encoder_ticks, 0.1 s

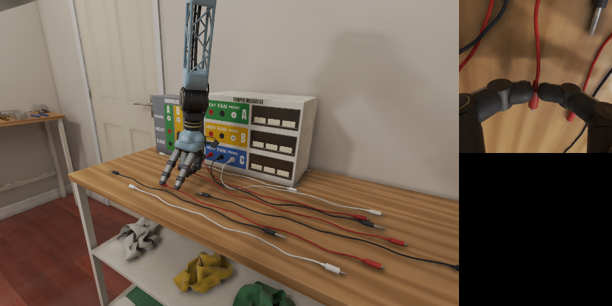R joints -8 74 12 98 -43 11 -134, 634 201 859, -1 6 -100, -99 -12 0, 3, tips 0 -15 157, 30 127 155, 0 12 159, -30 126 155. Torso joints 836. Camera 39 -326 1222, 81 49 -33, 53 -85 3
1959,2885,2182,3166,1562,2178,526,3,0,-15,157,30,127,155,0,12,159,-30,126,155,836

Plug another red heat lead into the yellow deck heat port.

1959,2846,2182,3191,1599,2177,579,0,0,6,144,30,128,155,0,-20,136,-30,126,155,836
